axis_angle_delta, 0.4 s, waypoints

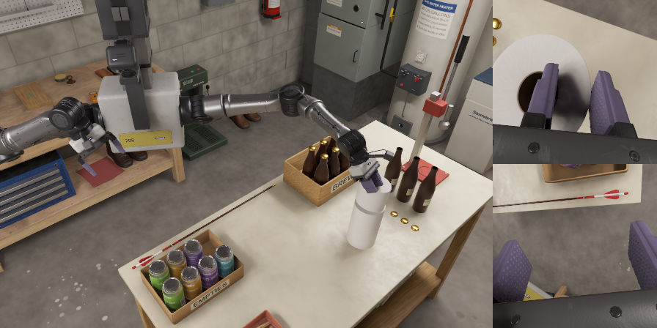R 482 -60 499, 15 43 -89, 55 -78 -29, 94. L 514 799 310, 46 44 -77, 65 -75 -4, 32. Base. Camera 1458 237 1264, -76 10 -65, 13 99 -1

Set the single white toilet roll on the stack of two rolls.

right position: 0.0 0.0 0.0
left position: 0.0 0.0 -0.8; gripper: 2.6
base: 0.0 0.0 0.0
